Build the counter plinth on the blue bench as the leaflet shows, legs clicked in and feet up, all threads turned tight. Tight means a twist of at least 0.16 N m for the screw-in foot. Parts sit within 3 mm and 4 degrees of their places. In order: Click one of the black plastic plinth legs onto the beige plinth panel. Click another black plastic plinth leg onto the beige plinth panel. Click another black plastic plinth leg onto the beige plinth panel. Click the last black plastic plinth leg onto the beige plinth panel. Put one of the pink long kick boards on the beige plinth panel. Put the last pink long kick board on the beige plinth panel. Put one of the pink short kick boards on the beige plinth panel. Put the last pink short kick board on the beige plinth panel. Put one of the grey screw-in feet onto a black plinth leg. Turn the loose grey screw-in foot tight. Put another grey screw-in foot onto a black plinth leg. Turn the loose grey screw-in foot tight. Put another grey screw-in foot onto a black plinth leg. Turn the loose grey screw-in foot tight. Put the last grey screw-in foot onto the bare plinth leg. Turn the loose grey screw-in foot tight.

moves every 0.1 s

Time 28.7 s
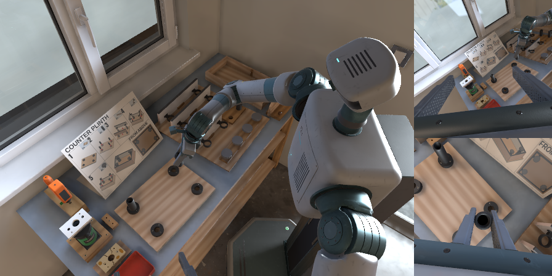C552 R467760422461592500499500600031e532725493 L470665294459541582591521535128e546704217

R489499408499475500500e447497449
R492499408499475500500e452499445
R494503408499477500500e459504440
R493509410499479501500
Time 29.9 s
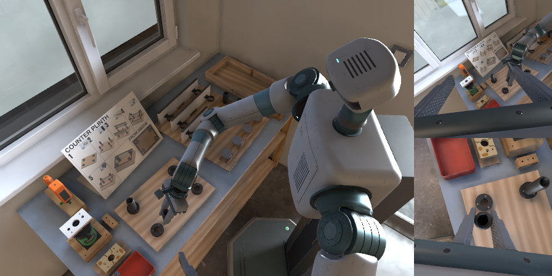C552 R458774366465592482456500590031e511730456 L470665294459541582591521535128e546704217

hold
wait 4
R501499502
hold
hold
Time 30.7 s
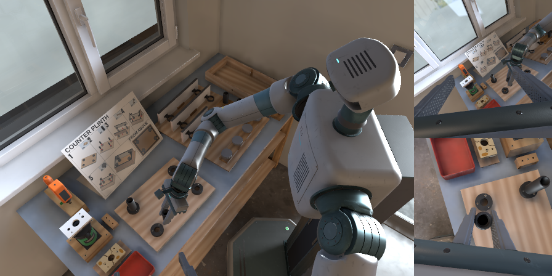C552 R458774366465592482456501590031e511730457 L470665294459541582591521535128e546704217

hold
R494500498
R486501494
R475504489500500501500
R470507487
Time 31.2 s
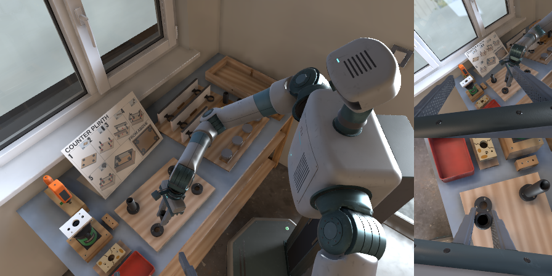C552 R455775365465592482456501590031e509729454 L470665294459541582591521535128e546704217

R472513489
R480518492
R489519496500500501500
R496518499
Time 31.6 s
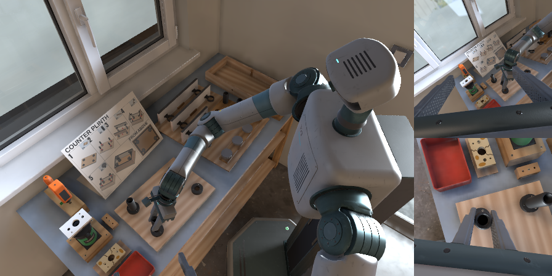C552 R447780362464592483456500590031e508729450 L470666294459541582591521535128e546704217

R499515500
R500514500
R501513500
R501512501
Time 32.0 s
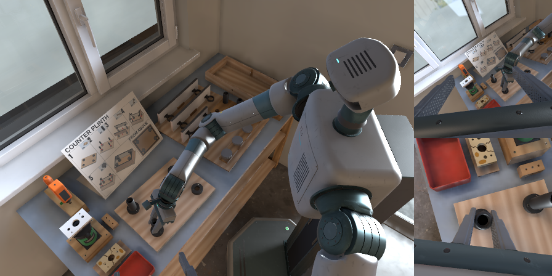C552 R447784361464592483456500590031e509731449 L470665294459541582591521535128e546704217

R501509502
hold
hold
hold
hold
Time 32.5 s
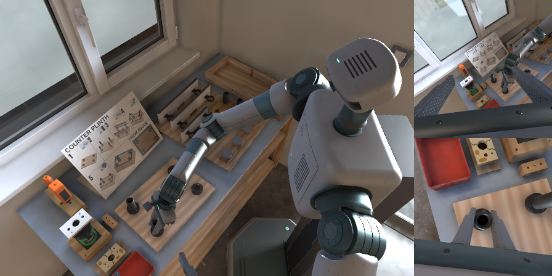C552 R447787361464591482456500590031e510732449 L470665294459541582591521535128e546704217

R501504502
R501507502
R501510502
R501513502
hold
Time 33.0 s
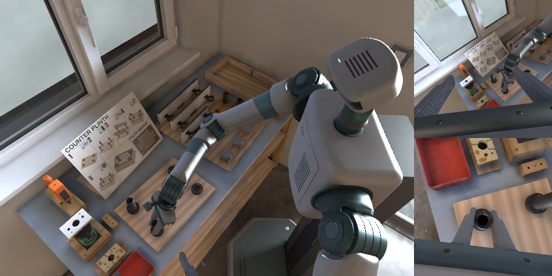C552 R447787361464591482456500590031e510732449 L471665294459541582591521535128e546704217

hold
R501508502
R501504502
R501500502
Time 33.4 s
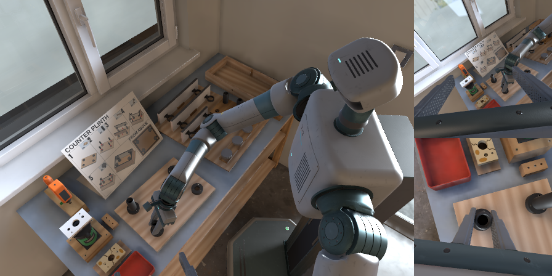C552 R447787361464591482456500590031e510732449 L470666294459541582591521535128e546704217

R501498502
R501497502
hold
hold
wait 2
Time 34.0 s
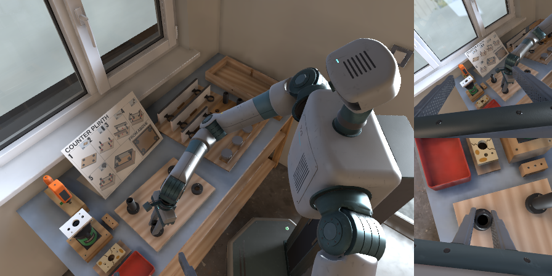C552 R447787361464591482456500590031e510732449 L470665294459541582591521535128e546704217

R501499501500500500500
hold
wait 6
R501499501500500500525
hold
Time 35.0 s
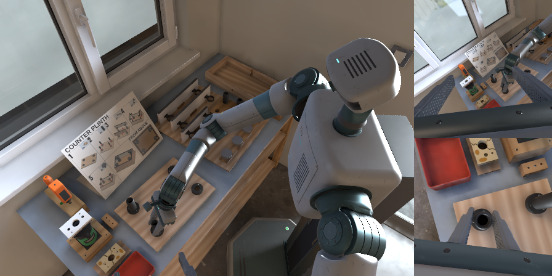C552 R447787361464591482456500590054e510732449 L470665294459541582591521535128e546704217

hold
hold
R501497501
R501487501
R501474502
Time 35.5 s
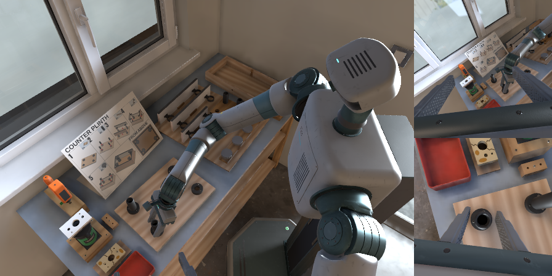C552 R447786361464592482456500590056e510731449 L470665294459541582591521535128e546704217

R502454503
R505442509500502500500
R513446530500504500500
R522460554500508500500
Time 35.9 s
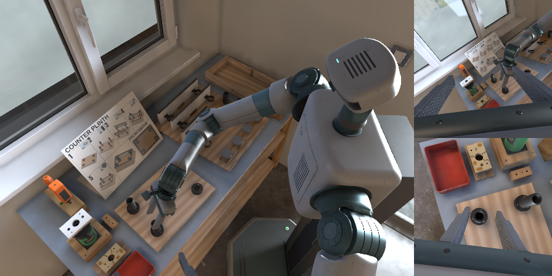C552 R448770365463591483458500591056e506727452 L470666294459541582591521535128e546704217

R530478575501513500500
R534490585500517500500
R536497589500521499500
R536499590500523499500
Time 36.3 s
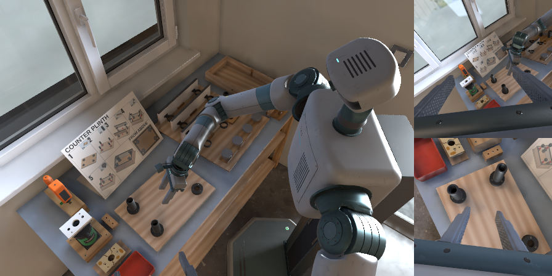C552 R458766391461591489475501597056e515727471 L470665294459541582591521535128e546704217

R537500590501524499500
R537500590501524500500
R537501591501524500500
R537501591501524500500
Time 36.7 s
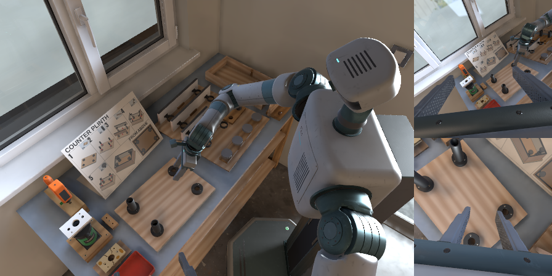C552 R469766418459591500500500600056e530726490 L470665294459541582591521535128e546704217

R537500591501524500500
R537500590501524500500
R538499590500524500500e558464555
R538499589500524500500e559457555
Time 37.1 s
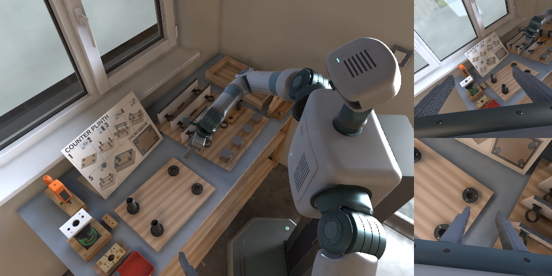C552 R480766446460591510526500597056e549719508 L470665294459541582591521535128e546704217

R538499590501524500500e558449552
R538499589501524500500
R537499589501524500500
R538498589500524500500
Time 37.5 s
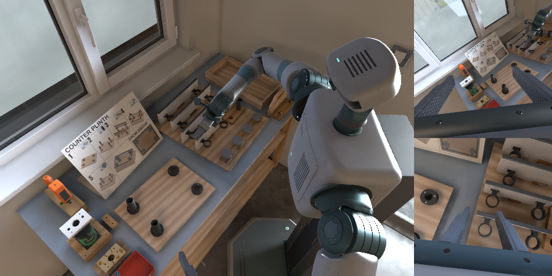C552 R492766473464591520549500587056e567702524 L470665294459541582591521535128e546704217

R538498588500523500500
R538498588500523500500
R538498588501523500500
R538498588501524500500
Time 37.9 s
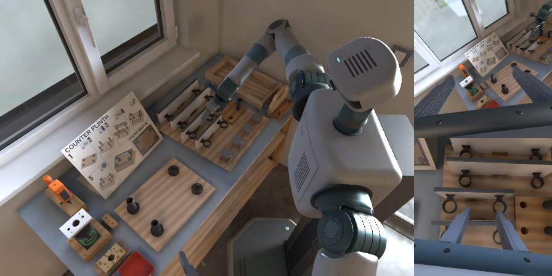C552 R502766497469591527567501574056e581675534 L470665295459541582591521535128e546704217

R539498587500524500500
R539498587500523500500
R539498587500522500500
R538499586500519499500
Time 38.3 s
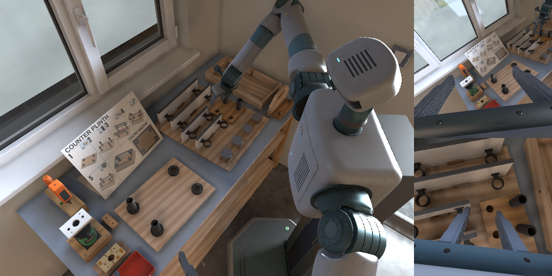C552 R515766528478591535585501553056e584649535 L470665294459541582591521535128e546704217

R537502583500515499500
R533506576501511500500
R527510560501506500500
R519511543
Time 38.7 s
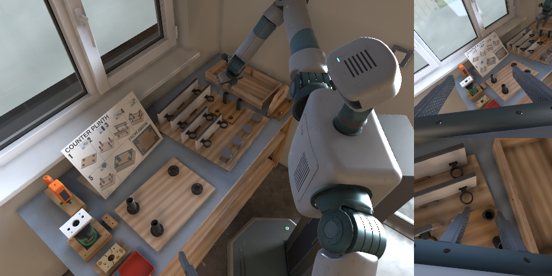C552 R525769550482591537591500542056e585638533 L470665295459541582591521535128e546704217

R512508524
hold
hold
hold
hold
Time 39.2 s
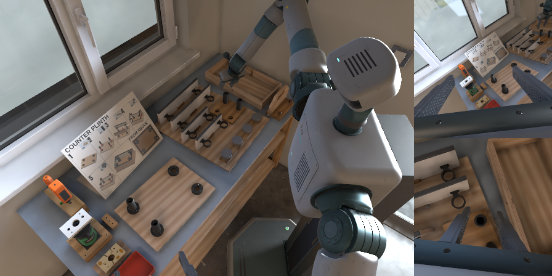C552 R527770555483591537591500542056e585638533 L470665295459541582591521535128e546704217

hold
hold
R500499499
R500499498
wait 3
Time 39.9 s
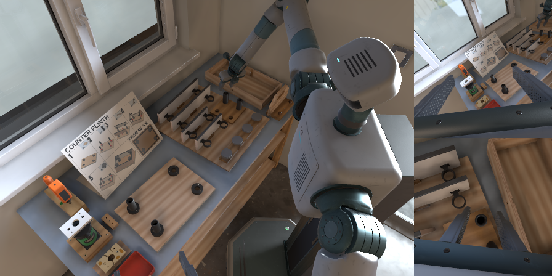C552 R526770555483591537591500542056e585638533 L470665295459541582591521535128e546704217

R501500499
R501506499
R501514498
R501526498499501500500
R501534499
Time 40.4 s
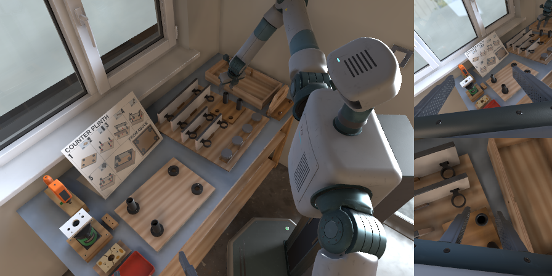C552 R526773554483591537591500542056e585642534 L470665295459541582591521535128e546704217

R501538499
R501537499
R501530499
R501522500
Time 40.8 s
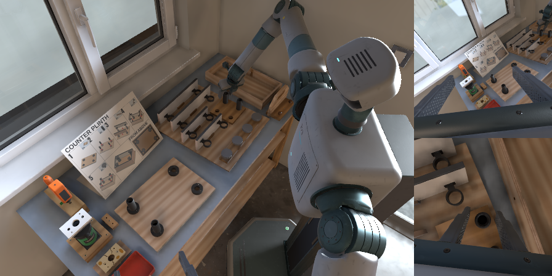C552 R526786554483592537591500541056e585653535 L470665295459541582591521535128e546704217

R501512499
hold
hold
hold
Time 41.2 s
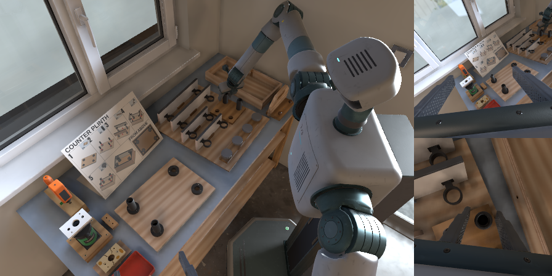C552 R526789554483592537591500541056e585657535 L470665295459541582591521535128e546704217

R501499500500500500460
R501499500500500500460
R500499500500500500460
R500499499500500500490
R500499499500500500490
R501499499500500500490
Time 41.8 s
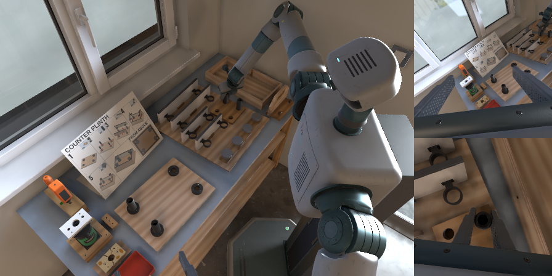C552 R526789554483592537591500541031e585657535 L470665295459541582591521535128e546704217

hold
hold
R501499500
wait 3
R501492500
R501484499
R501468498
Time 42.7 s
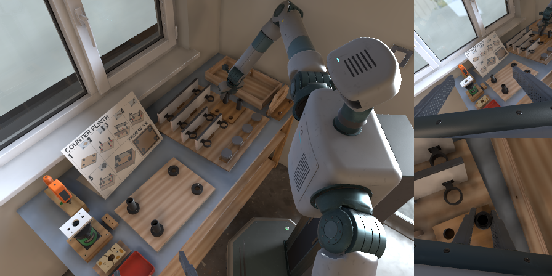C552 R526788554483592537591500541031e585655535 L470665295459541582591521535128e546704217

R499454494500499500500
R494441482500496500500
R488436466500491500500
R480443447500486500500
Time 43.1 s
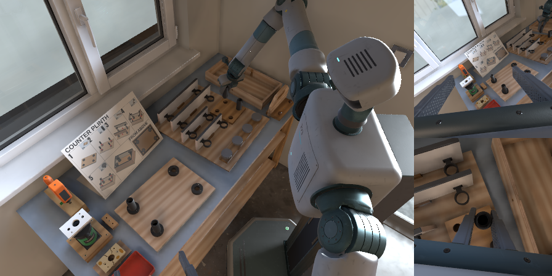C552 R525772550482591536590500544031e585641534 L470665295459541582591521535128e546704217

R475456432500482500500
R470471422499479500500e496502500
R469483417500478500500e493524504
R467492415499477500500
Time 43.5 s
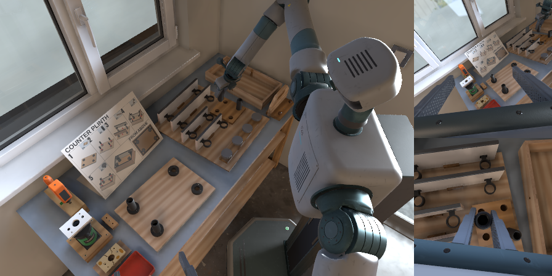C552 R517761531476591533581500559031e585638533 L470665294459541582591521535128e546704217

R467496414499477500500
R467498414499477501500
R467498413500478501500
R467499413500478501500
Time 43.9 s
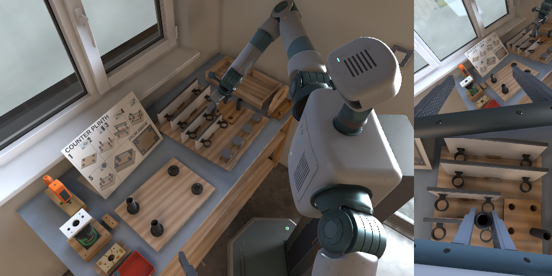C552 R505760501469592525561500579031e583659535 L470665295459541582591521535128e546704217

R467499413500478501500
R467499413500477500500
R467499413500477500500
R467498412500477500500e443587457
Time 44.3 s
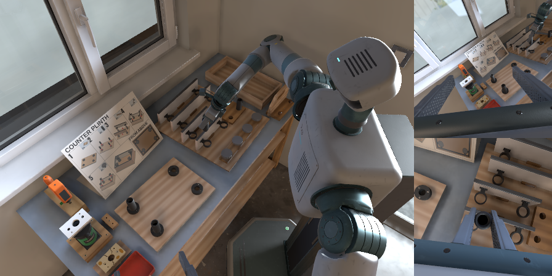C552 R496760478464592517543500590031e574694528 L470665295459541582591521535128e546704217

R467499412500477501500e439574452
R465503413500478501500e436563448
R463509417500479501500
R461522432500483500500
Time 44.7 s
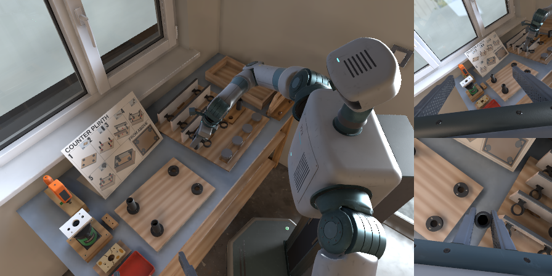C552 R484761448461592508518499598031e555716513 L470665294459541582591521535128e546704217

R461533448499487500500
R467537469499491501500
R475533486
R486521496
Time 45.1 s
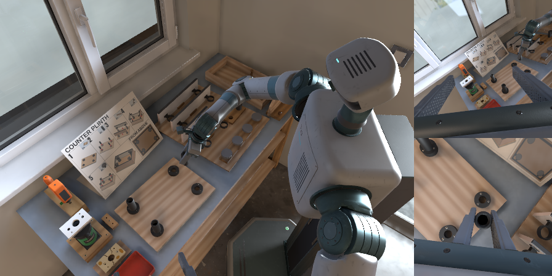C552 R473771434460592503506500600031e546726502 L470665294459541582591521535128e546704217

R494511501
hold
hold
hold
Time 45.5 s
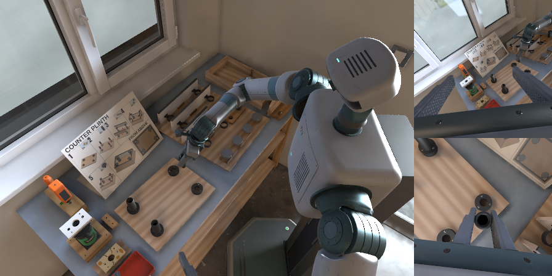C552 R471774434459591502505500600031e546726501 L470665294459541582591521535128e546704217

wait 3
R501499502
hold
R501499502
hold
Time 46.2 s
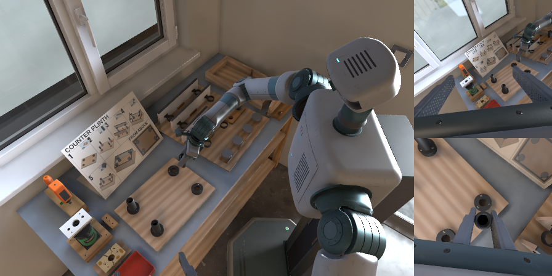C552 R471774434459591502505500600031e547726502 L470665294459541582591521535128e546704217

hold
R493500501
R484501501
R473504502500500499500
R467507502
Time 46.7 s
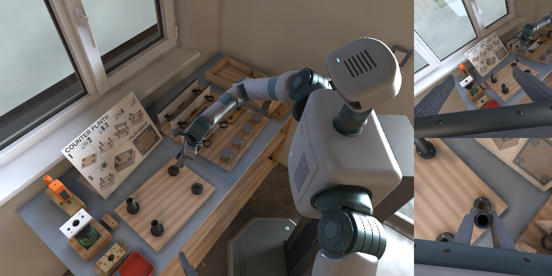C552 R467775435460592502505500600031e545726500 L470665294459541582591521535128e546704217

R470514502
R479518501
R489520501
R496518501
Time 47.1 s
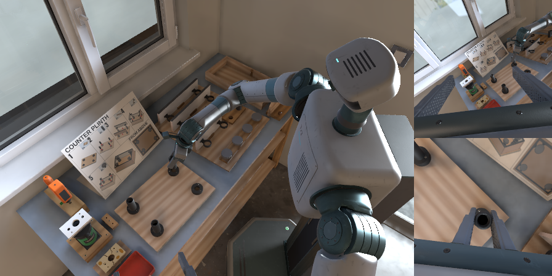C552 R459780435461592502505500600031e541728497 L470665294459541582591521535128e546704217

R499515501
R500514501
R501513500
R501513500
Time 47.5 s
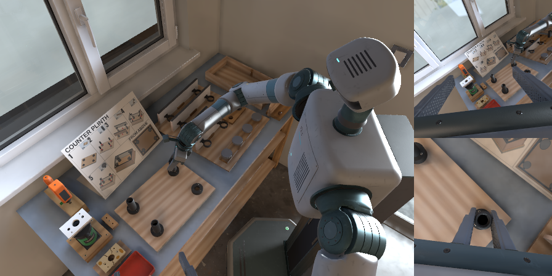C552 R458785435460592502505500600031e542729496 L470665294459541582591521535128e546704217

hold
R501505501
hold
hold
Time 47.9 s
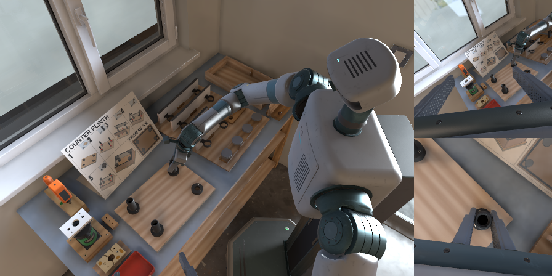C552 R458787435460592502505500600031e543730496 L470665294459541582591521535128e546704217

hold
R501505501
R501507501
R501511501
R501513501
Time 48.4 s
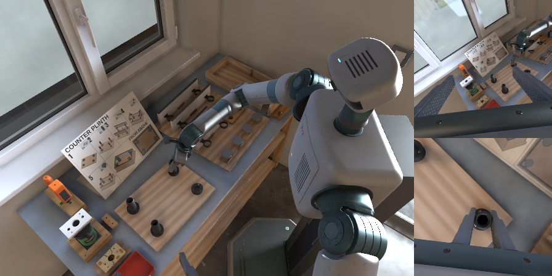C552 R458787435460592502505500600031e543730496 L471665294459541582591521535128e546704217

R501514501
R502512502
R502509502
R502505502
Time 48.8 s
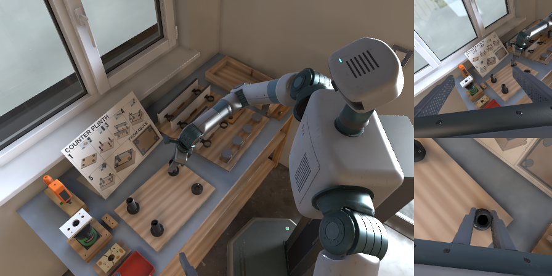C552 R458787435460592502505500600031e543730496 L471665294459541582591521535128e546704217

R502501502
R502499502
R501498501
hold
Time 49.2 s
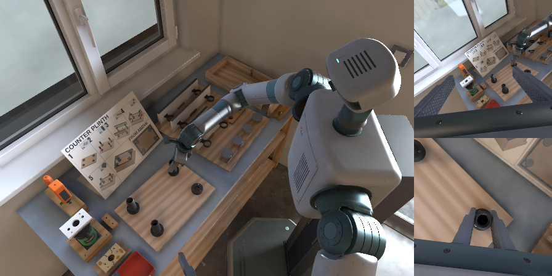C552 R458787435460592502505500600031e543730496 L470665294459541582591521535128e546704217

hold
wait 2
R501498502500500499525
hold
hold
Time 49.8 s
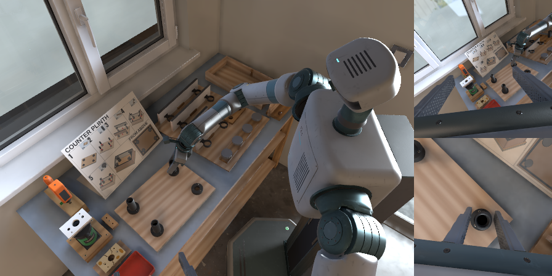C552 R458787435460592502505500600056e543730496 L470665294459541582591521535128e546704217

hold
R501495500500500500500
R501487500
R501472500500500501500
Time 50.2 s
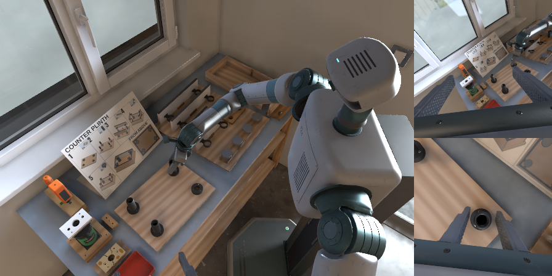C552 R458786435461592502505500600056e542729496 L470665294459541582591521535128e546704217

R501454501500501501500e486484507
R509447510500503500500
R522450528500507500500
R537465546500512499500
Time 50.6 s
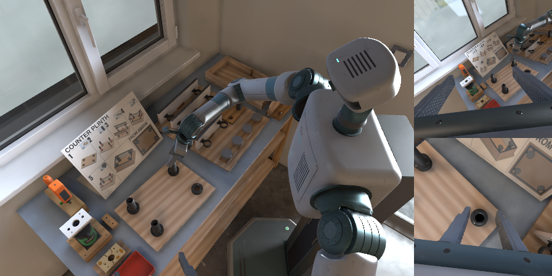C552 R459773436460592503507500600056e540724500 L470665294459541582591521535128e546704217

R548480560500518499500
R554491566500521499500
R556497569500523499500
R556498570500524499500
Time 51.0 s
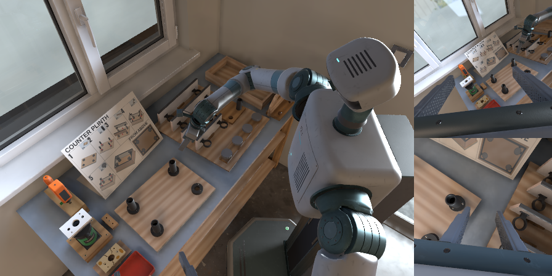C552 R475767456462592511528500596056e555716513 L470665294459541582591521535128e546704217

R556499570500525499500
R557499570500525499500
R557499569500525499500e551433537
R558499569501524499500e544419535
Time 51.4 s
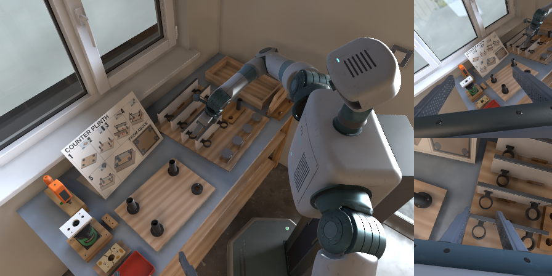C552 R493767478467592520552501585056e574700526 L470665294459541582591521535128e546704217

R557498569501524499500
R558499569500524499500
R557498569500525499500
R557498568500525499500
